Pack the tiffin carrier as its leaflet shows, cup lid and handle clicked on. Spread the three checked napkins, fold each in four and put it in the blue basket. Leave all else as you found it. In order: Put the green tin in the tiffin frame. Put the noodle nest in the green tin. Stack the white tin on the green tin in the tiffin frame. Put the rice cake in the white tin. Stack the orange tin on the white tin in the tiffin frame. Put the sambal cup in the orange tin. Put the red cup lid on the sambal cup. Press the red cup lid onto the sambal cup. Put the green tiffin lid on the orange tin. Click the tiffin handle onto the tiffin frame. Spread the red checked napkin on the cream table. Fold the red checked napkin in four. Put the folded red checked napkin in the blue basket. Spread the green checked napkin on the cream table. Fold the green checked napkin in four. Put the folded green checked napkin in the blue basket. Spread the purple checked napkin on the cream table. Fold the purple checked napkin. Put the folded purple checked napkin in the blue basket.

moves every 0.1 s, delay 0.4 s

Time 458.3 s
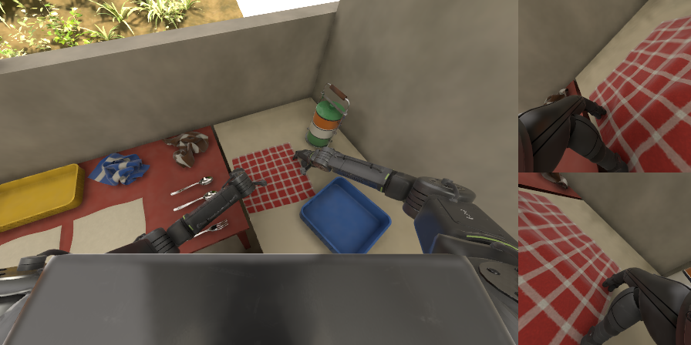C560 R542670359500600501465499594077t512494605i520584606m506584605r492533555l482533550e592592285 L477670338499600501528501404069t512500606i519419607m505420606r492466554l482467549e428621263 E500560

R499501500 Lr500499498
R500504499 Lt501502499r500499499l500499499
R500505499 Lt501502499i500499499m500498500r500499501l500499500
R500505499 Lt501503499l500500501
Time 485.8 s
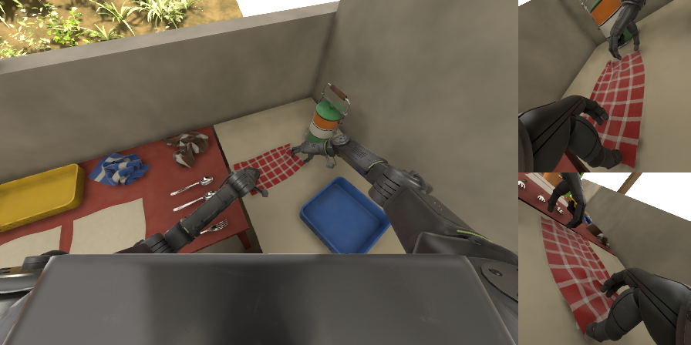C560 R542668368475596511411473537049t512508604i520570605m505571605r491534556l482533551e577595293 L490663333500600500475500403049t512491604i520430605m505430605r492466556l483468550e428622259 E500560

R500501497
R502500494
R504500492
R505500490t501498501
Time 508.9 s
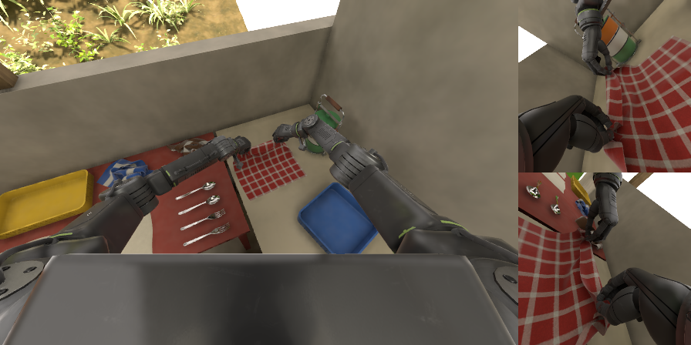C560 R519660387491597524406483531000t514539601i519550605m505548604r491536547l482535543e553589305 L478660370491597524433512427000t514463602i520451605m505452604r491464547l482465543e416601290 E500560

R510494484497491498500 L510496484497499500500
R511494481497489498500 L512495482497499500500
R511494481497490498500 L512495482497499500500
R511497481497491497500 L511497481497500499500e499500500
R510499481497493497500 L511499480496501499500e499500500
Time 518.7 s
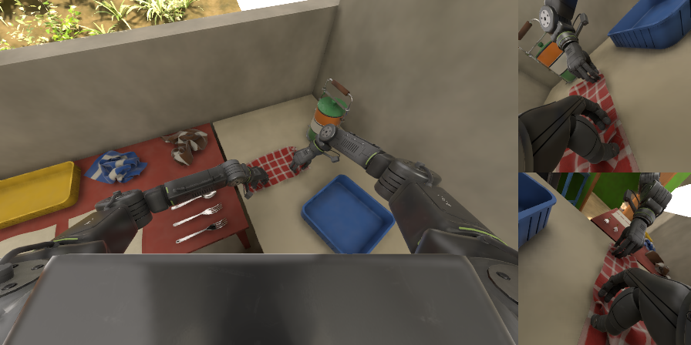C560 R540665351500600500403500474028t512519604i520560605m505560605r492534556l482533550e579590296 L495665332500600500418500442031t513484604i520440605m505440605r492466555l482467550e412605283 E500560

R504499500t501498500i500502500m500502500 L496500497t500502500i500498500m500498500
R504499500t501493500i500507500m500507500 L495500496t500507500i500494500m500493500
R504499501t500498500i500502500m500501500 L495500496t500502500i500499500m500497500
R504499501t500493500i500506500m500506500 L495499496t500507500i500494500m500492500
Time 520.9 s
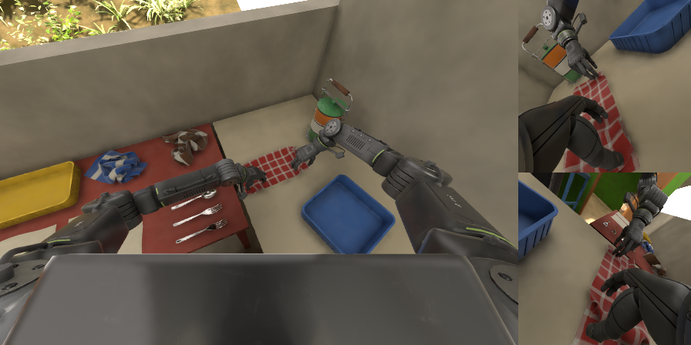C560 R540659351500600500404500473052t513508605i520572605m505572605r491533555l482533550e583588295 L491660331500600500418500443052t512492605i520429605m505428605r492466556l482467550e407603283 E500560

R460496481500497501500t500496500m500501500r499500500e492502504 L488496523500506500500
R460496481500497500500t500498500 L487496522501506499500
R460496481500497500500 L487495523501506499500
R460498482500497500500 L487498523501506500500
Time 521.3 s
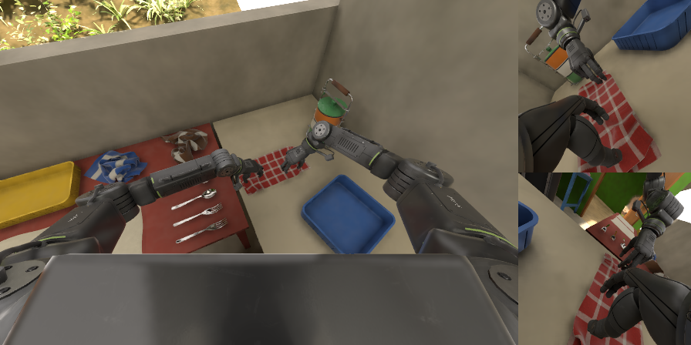C560 R527657345500600500405500470047t513510605i520570605m505570605r492533555l483533550e583589295 L487658338500600500414500448049t512491605i520430605m505429605r492466555l482467550e406598287 E500560

R460501482500496501500 L488501523500507500500
R460504481500496501500 L488503523500507500500
R461505481500496501500 L489505522500507500500
R462508481500497500500 L490507520500506500500
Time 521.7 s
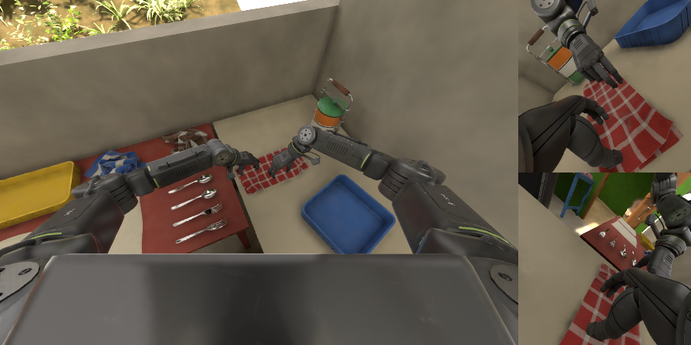C560 R514656340501600500406501466049t512508605i520570605m505571605r491533555l483533550e580590296 L483657346500600501411501455050t512492605i520429605m505429605r492466555l482467550e406595290 E500560

R464511482 L492510515500505500500
R471514486501499500500 L495512509
R479513489e483506502 L497512504
R488509493 L499509501
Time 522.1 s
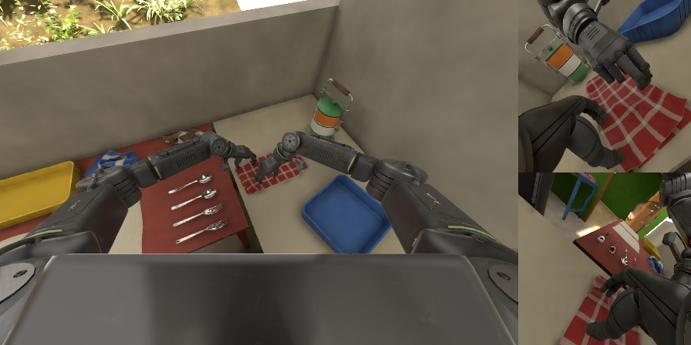C560 R501658334500600500407500462049t512508605i520570605m505571605r491533555l483533550e573593297 L480658354500600500408500462050t512492605i520429605m505429605r492466555l482467550e410593294 E500560

L500504499
hold
hold
hold
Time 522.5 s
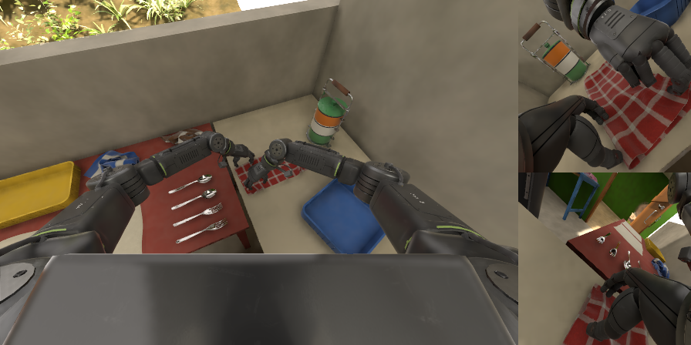C560 R492662330500600500408500461049t512508605i520570605m505571605r491533555l483533550e567595297 L478663357501600500407500464050t512492605i520429605m505429605r492466555l482467550e413595294 E500560

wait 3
R501499500
hold
Lt501499500
hold
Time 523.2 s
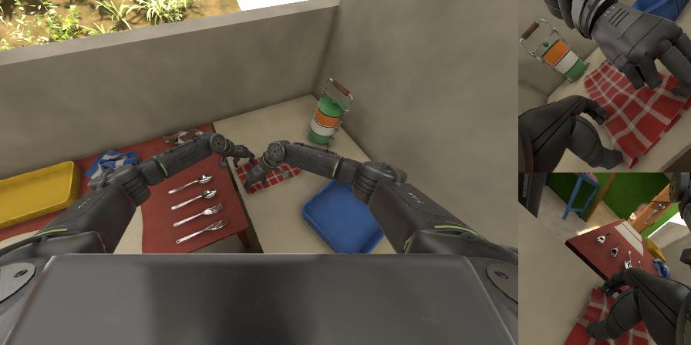C560 R492663330500600500408500461049t512508605i520570605m505571605r491533555l483533550e567595298 L478663357500600500407500464050t512492605i520429605m505429605r492466555l482467550e413595295 E500560

hold
R502501499499500501500 L501500497501499500500
R503502499 L502501496501497500500
R503503499 L502501494501496500500
R502504499 L502501494500495500500t499500500e497499499
R501505499 L502503495500496500500e499499500
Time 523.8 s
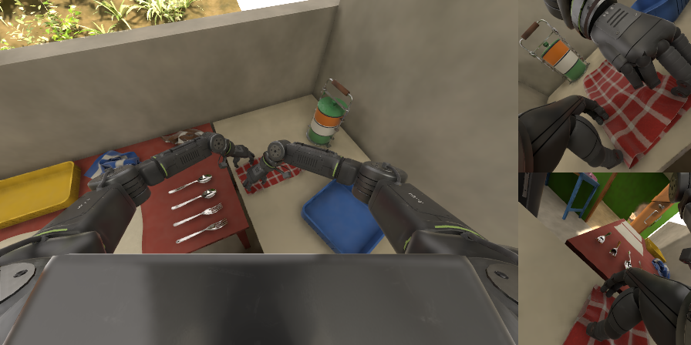C560 R492663330500600500408500461049t512508605i520570605m505571605r491533555l483533550e567595298 L478663357500600500407500464050t513492604i520429605m505429605r492466555l482467550e413595294 E500560

R500505499 L501506496
hold
L501503498
hold
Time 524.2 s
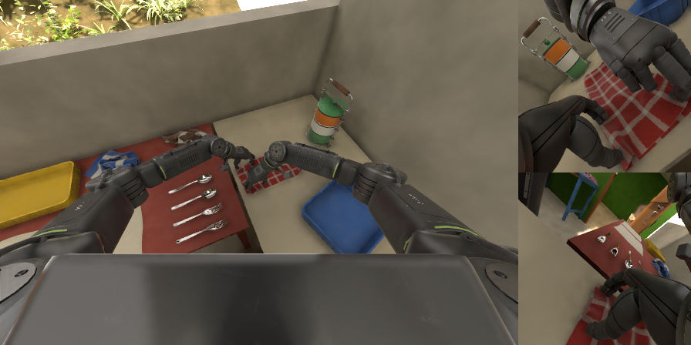C560 R493664330499600499408499461049t512508605i520570605m505571605r491533555l483533550e567596297 L479664355500600500409500459050t513491604i520429605m505429605r492466555l482467550e412595294 E500560

hold
hold
R501500499 L500500499
R501501499 L500501499
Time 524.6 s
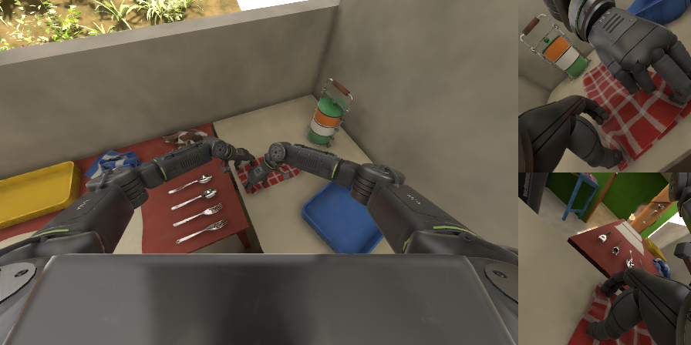C560 R493665330499600499408499461049t512508605i520570605m505571605r491533555l483533550e566596297 L479665355500600501409500459050t513491604i520429605m505430605r492466555l482467550e412595293 E500560

R501502499 L500503499
R500503499 L500503499
R500504499 L500504499t500501500
R500503499 L500503499
Lm500498501
hold
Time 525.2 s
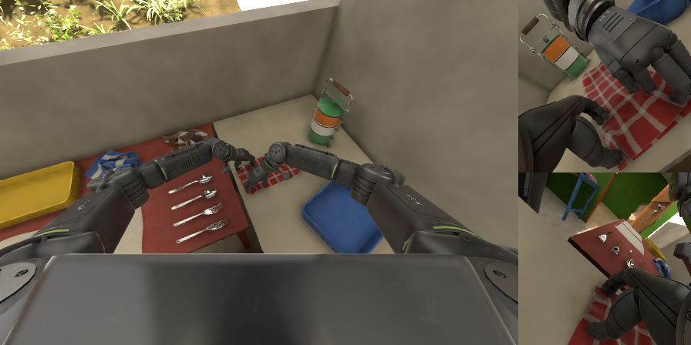C560 R493666330499600500408499461049t512508605i520570605m505570605r491533555l483533550e566597297 L479666355500600501409500459049t512491604i520429605m505430605r492466555l482467550e413595294 E500560

hold
Rm501501500
Lt501501500m500497501
Rt501501500
Rm500501501
Lm500496501
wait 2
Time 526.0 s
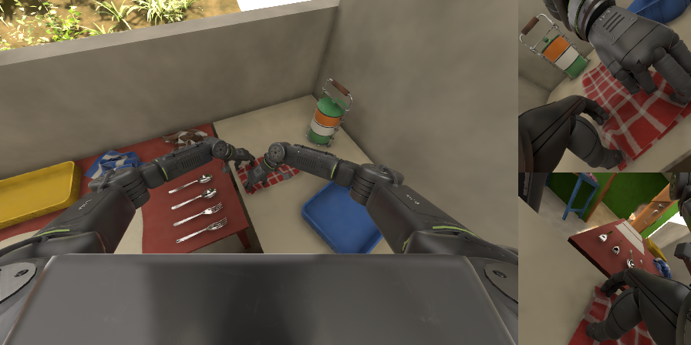C560 R492666331499600500408499461050t513508604i520570605m506570605r491533555l483533550e566597297 L479666355500600501409500459049t513492604i520429605m505430605r492466555l482467550e413596294 E500560

L500502498m499496501
Rm500502500
L500502499500500499500m499495501
Lt501502501
Rt500504500i500498500m500499500 L500503499t500496500i500502500m500501500
Rt501513499i499494500m500494499r500501498l500500499 Lt501486499i499507500m500507499r500500498l500500499
Rt501522497i499489499m500490498r500500497l500500498 Lt501478497i499511500m500511498l500500498
Rt502524496i499488499m499488498 L500502499t502475496i499511499m500511498r500500497
Rt502519495i500489498m499490498r500500498l501500498 Li500510498m500510498l501500498
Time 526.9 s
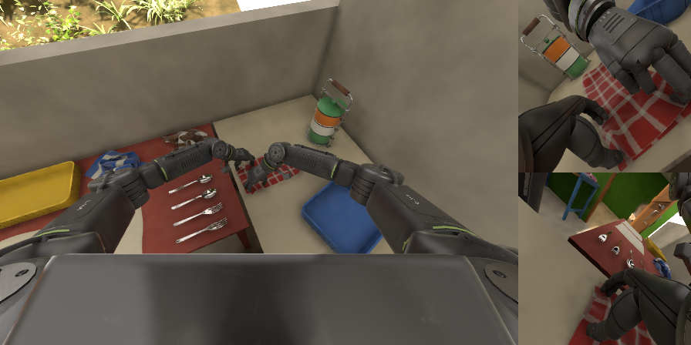C560 R493666330499600500408499461050t512508604i520570605m506570605r491533555l483533550e566597297 L479665355501600501409501459050t513492605i520430605m505429605r492466555l482467550e413596294 E500560

Rt501507499i500492499m500494500r500500498l501500498 Lt500493499i500507499m500506500r500500498l501499498
Rt500500501i500496500l500500499 L500502498t499500500
R501502499t499492503i500502501m500502502r500500501l500500501 Lt499508502i500499501m500498501r500500501l500500501
Rt499486503i501506502m500506502r500501503 Lt499514503i500495501m501494502l500501503
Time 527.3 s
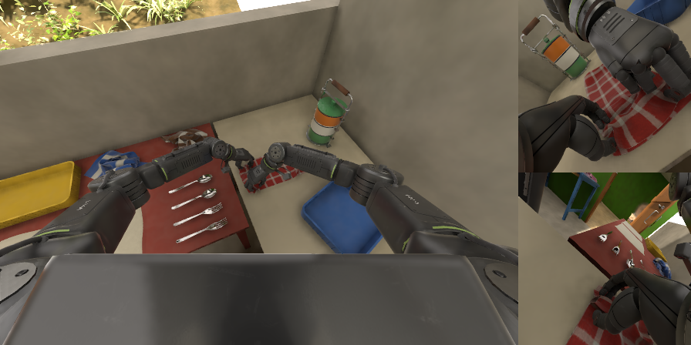C560 R492666330499600499408499461015t514531601i519559604m505558603r492533553l482533548e566597297 L479666355501600501409501459015t514469601i519441604m505442603r492466553l482467548e413596294 E500560

Rt499485503i501508502m500507502 Lt499515503i501493501m501492502
Rt499486502i501508501m500507501r500500502l500500501 Lt499514502i501493501r500500502
Rt499488501i501508501m500506501r500500502l500500502 Lt500513501i501495500l500500501
Rt499489501 Lt500511501i500497501m500497501r500500502
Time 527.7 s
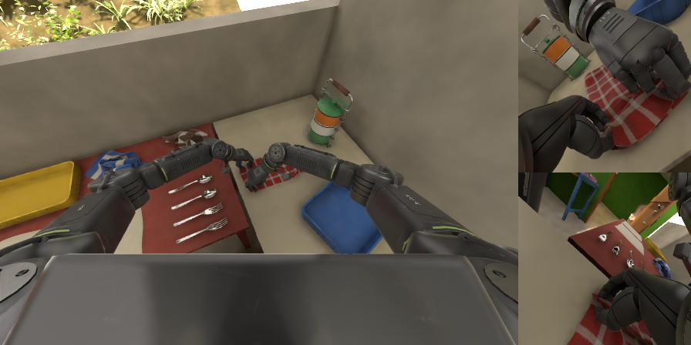C560 R492666330499600499408499461016t514527602i519556604m505557604r492534553l482533548e566597297 L479666355501600501409502459018t513473603i519443604m505442604r492466553l482467548e413596294 E500560

Rt499490501i500505501 Lt500510500i500499500m500498500
R501503499t500500501i500501500m500501500 Lt500500501m499500500
Rt501511499i499495499m500495499r500500499l500500499 Lt501490499i499504499m500505499r500500499l500500499
Rt502520496i499490498m500491498r500500497l501500498 Lt501480497i499509499m500509498r500500497l500500498
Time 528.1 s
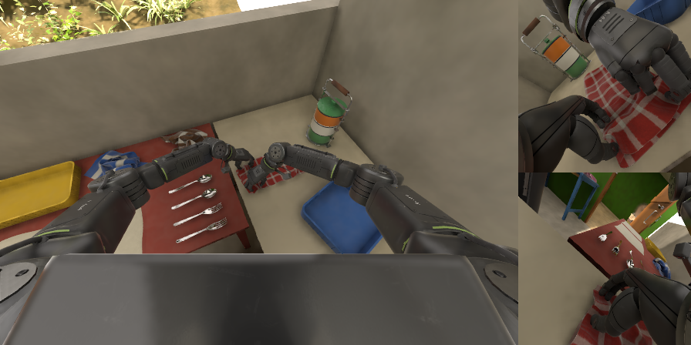C560 R492666331499600500408499461034t513517604i520563605m505564605r492534555l482533550e566597297 L479666355501600501409501459034t513483604i520436605m506437605r492466555l482467550e413596294 E500560

R501503499t502525493i499488498m500489497 Lt502475493i499511498m500511496l501500498
R501502499t502520494i499490498m500491498l501500498 Lt502480494i499510498m500509497l501500498
Rt501512496i500492498m500493498r500500498l501500498 Li500507499m500506499r500500498l501499498
R501501499i500494499m500495499r500500498 Lt500495499i500506499m500505500r500500498
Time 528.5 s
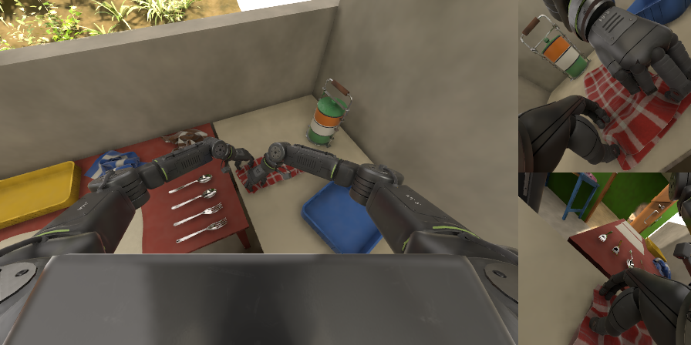C560 R493666331499600500408499461025t513522604i519560605m505560604r492534555l482533549e566597298 L479666355501600501409501459025t513478604i519439605m505441604r492466554l482467549e413596294 E500560

R501502499i500494499m500495499r500500498l500500498 L500502498t500496499r500500498l500500498
Rt500504500m500496500r500500498l500500498 Lt500498500i500504500r500500498l500500498
R501503499t500500501i500497500m500498500r500500498 L500503499t499502501i500501500m500502500r500500498
Rt500498502m500499501r500500498l500501498 Lt499504503i500500501m500501501r500500498l500500498
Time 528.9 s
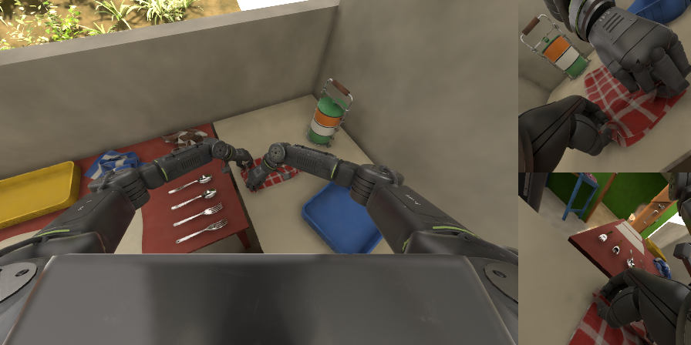C560 R493666330499600499408499461001t514538600i519552603m505552603r492534552l483533546e566597297 L479666355501600501409501459000t514461599i519448603m505450602r492466551l483466546e413596293 E500560

R501503499t500497502i500499501m500500501r500501498 Lt499505503m500500501r499499498l500499499
Rl500501500 Lt499505502i500499501r499499499
Rt499495502i500501501m500501501r500500502l500500501 Lt499506502m500498501r500500503l500500501
Rt499499502i501499501m500497501r500499507l500499506 Lt499502502i501501501m500502501r500501507l500501506
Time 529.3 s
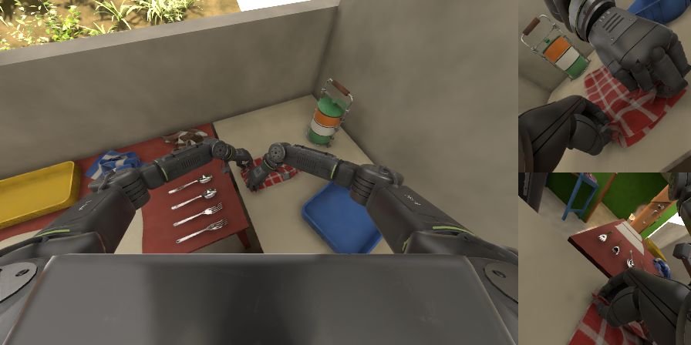C560 R492666330499600499408499461002t514536602i519551604m505551603r492534550l482533544e566597297 L479666355501600501409502459000t514462600i519449604m505450603r492466549l482467544e413596294 E500560

Ri501498501 Lt499502502
R502503499t499500501i500497501m500496501 Lt500500502m500503501
Rt499502500i500496500m500495500 Lt499499501i500503501m500504501
Rt499503500i500495500m500495500 L499504498t499498501r500500501
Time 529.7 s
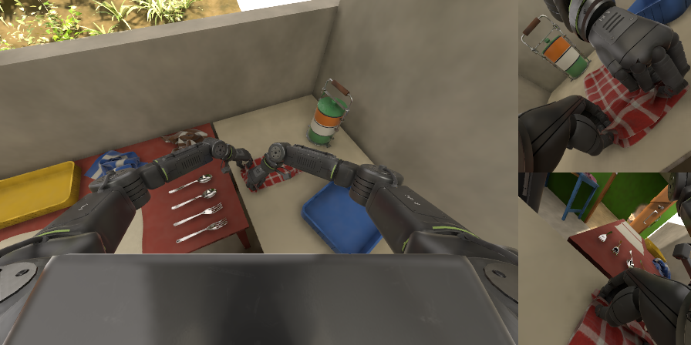C560 R492666331499600499408499462004t513534603i519550605m505551604r492534551l482533546e566597297 L479666355502600501409502459004t513467603i519450604m505450604r492466551l482467546e413596294 E500560

Ri500494500 L499504498t499497500i500505500m500501500
R502503500t500499500i500493499m500499499 Lt499495500i500506500
Rt500506498i499495498m500495498 L499504498t499499499i500507499m500500499
Rt501515494i498492496m499491496r500501498l500500499 Lt500493498i499505498m499505498
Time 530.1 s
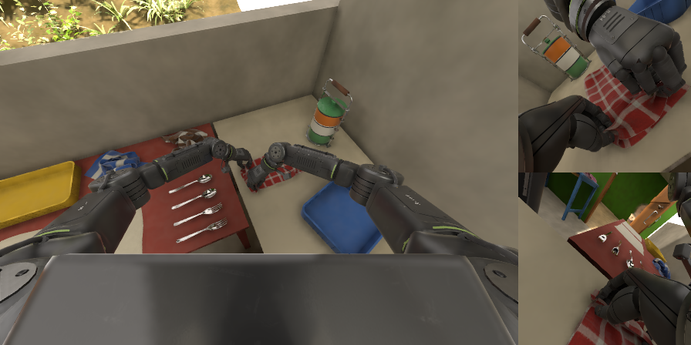C560 R492665331499600500408499461002t513533605i520548606m506548606r492533555l482533550e566597298 L479666356501600501409502459002t513466605i520451606m506452606r492466555l482467550e413596294 E500560

R501503499t502523490i496488494m499487494r500500497l501500498 L499504498t501484494i497509496m499510496r500500498l500500498
Rt502525489 L499503498t502476489i496512494m499513494
Rr500500498l501500498 Lt502475488i497513494m499513494r500500497l501500498
Ri497487495r500500498l500500498 Lt502476489l501499498
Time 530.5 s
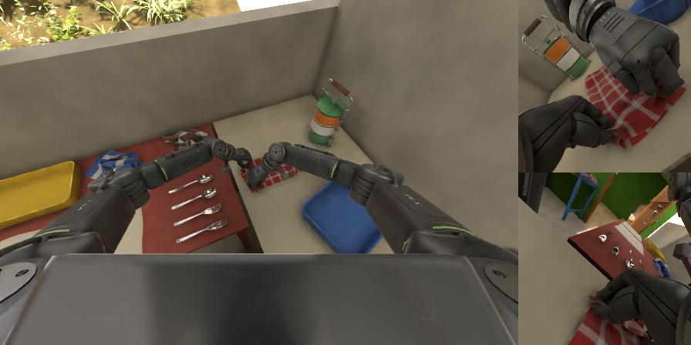C560 R493665331499600499408499461001t513533605i521546606m506547606r492534555l482533550e566597297 L479665355502600501409502459001t513466605i521453607m505452605r492467556l482467550e413596294 E500560

Rr500500498l500500498 Lr500500498
Rr500500498l500500498 L500503499r500500498l500500498
Rr500500498 Lm503510495r500500498l500500498
Rr500500498l500501498 Lr500500498
